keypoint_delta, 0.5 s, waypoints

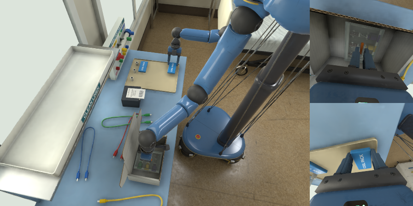R 141 986 1068, -6 94 -33, 98 0 -19, 55. L -31 957 337, -1 100 0, -18 -1 -98, 15. Base. Camera 1860, 0 81 58, 100 -1 0

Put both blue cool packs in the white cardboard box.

R500463500506501498495501501 L530430548456493477470501506 B500500500
